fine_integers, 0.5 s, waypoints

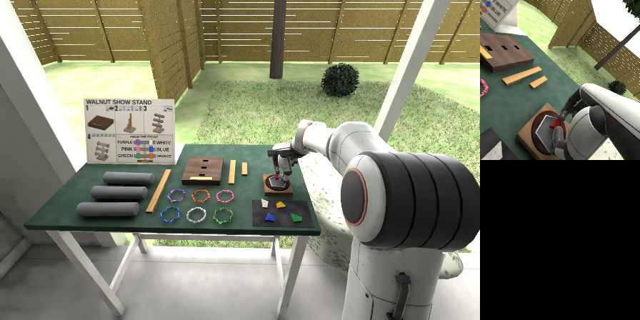R 720 30 49, 0 -1 -100, 97 23 0, 5, tips 25 47 155, 26 83 157, 9 63 89, -14 60 80, -31 60 73. Base. Camera 29 160 618, 81 4 -58, 5 -100 0
71951,2967,4937,19473,24551,-125,468,2453,4675,15503,2566,8258,15687,900,6290,8920,-1398,6015,7980,-3111,5966,7251,0,0,0

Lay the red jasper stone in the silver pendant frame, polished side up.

71450,3581,5191,14819,27727,-91,20,2538,5681,15075,2741,7283,15192,900,6292,8909,-1418,6053,7972,-3059,5963,7236,-15,1,0
